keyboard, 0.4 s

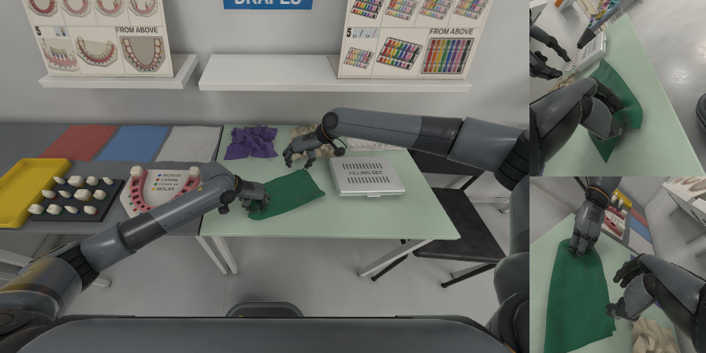R 121 523 465, 0 100 -1, -97 0 24, 44, tips 16 17 123, 26 77 124, 6 77 125, -13 40 66. L -33 621 344, 1 100 -1, -96 1 -28, 23, tips 17 -27 123, 25 -67 125, 6 -66 125, -13 -40 66. Base. Head 0 52. Camera 1421, 0 79 61, 100 0 0

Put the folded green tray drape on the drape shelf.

L> a3 s1 z17 thumb 0 8 0 index 1 -7 0 middle 0 -7 0
